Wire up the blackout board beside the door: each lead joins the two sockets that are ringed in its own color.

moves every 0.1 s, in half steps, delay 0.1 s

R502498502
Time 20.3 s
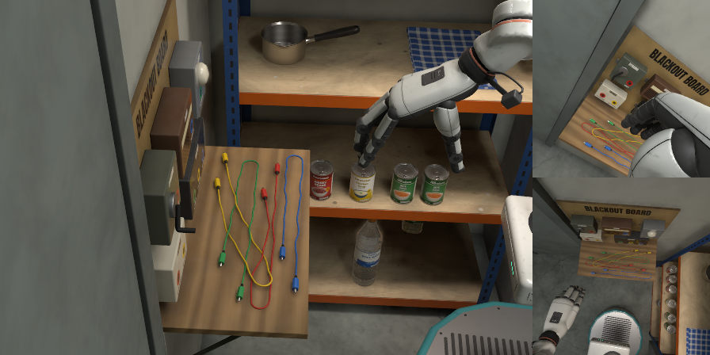C540 R566695490500600500401500513137t521485675i530648677m506649678r482650673l460647646e684654545

B501503500
B505512500
B510523500
B516535500
B519543500
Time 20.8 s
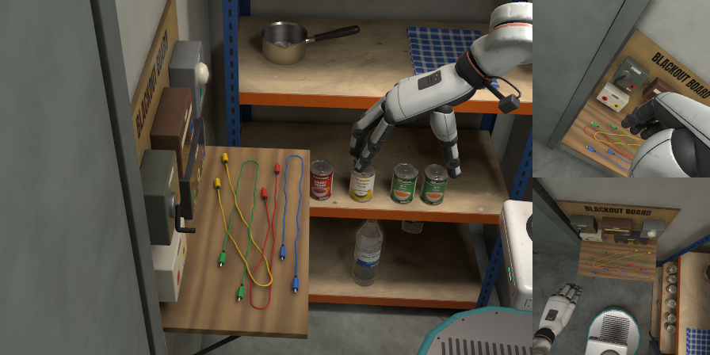C540 R559695480499600500401500513137t521484675i530648677m506649678r482650673l460647646e679654536

B522551501
B524555501
B526559500
B526559500
B524554500
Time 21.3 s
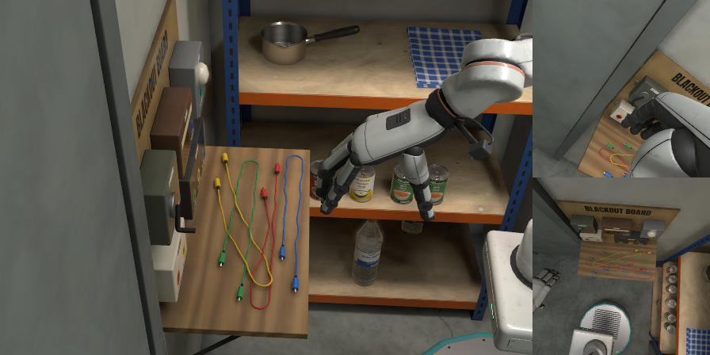C540 R543695453500600500401500513137t521484675i530648677m506649678r482650673l460647646e662654508

B522550500
B519543501
B515534501
B510523500
B505512500
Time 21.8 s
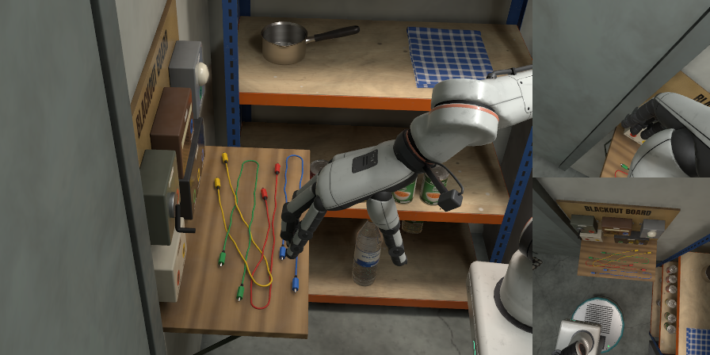C540 R531695433500600500401500513137t521484675i530648677m506649678r482650673l460647646e650654488

hold
hold
hold
hold
hold
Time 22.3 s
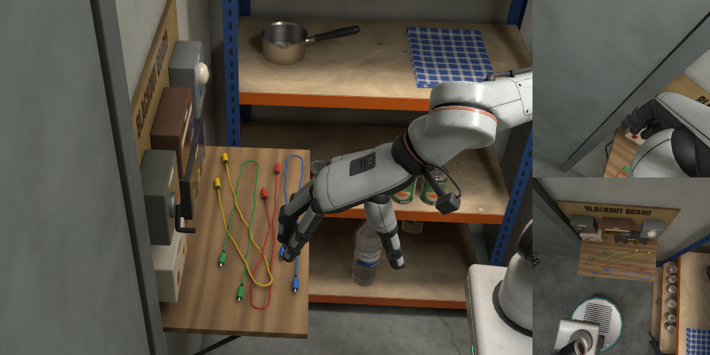C540 R531695432500600500401500513137t521484675i530648677m506649678r482650673l460647646e649654488

R500500502
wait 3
Ri499500500m500497500
Ri497500500m500473498r500485502l500497502
Ri494500500m501438479r501441491l502469509
Ri493500499m502424446r502417458l509424494
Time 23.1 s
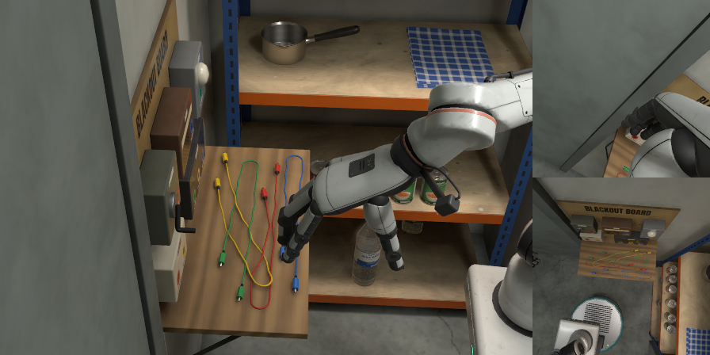C540 R531695432500600500401500513127t521485675i527648677m506615673r482625674l461637651e649654487

Rm503446440r503431425l510415454
Rm502478458r502470436l506447436
Rm501496484r501495467l501487453
Rm500499491r501500492l500501479
Ri500501500m500500494r501500497l501501493
